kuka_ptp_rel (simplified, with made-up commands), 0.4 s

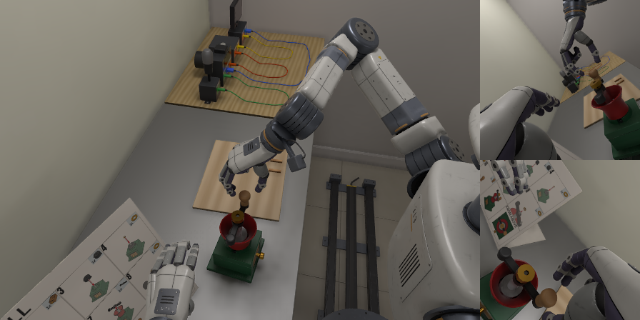R joints 126 40 -102 120 86 -70 66, 482 -78 223, 0 0 -100, 96 29 0, 44, tips 15 17 124, 24 76 126, 6 76 126, -10 40 64, -22 40 58. L joints 58 52 -38 98 123 -64 -47, 539 150 203, 10 -57 -82, -15 81 -57, 96, tips 15 12 123, 21 -106 124, 4 -106 125, -13 -107 122, -28 -104 102. Torso joints 627. Base. Camera 375 408 835, 17 -67 -72, -97 -24 0

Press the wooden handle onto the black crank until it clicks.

R: PTP_REL {A1 3.55, A2 3.05, A3 1.88, A4 -4.33, A5 6.36, A6 -2.82, A7 -8.21}
R: GRIP(43.6)
R: SET_middle({middle_x 0.0, middle_y 1.1, middle_z 0.0})
R: SET_ring({ring_x 0.0, ring_y 0.0, ring_z 1.2})
R: SET_little({little_x 0.8, little_y -1.0, little_z 1.1})
L: PTP_REL {A1 -0.07, A2 -0.05, A3 -0.04, A4 -0.07, A5 -0.03, A6 0.01, A7 -0.09}
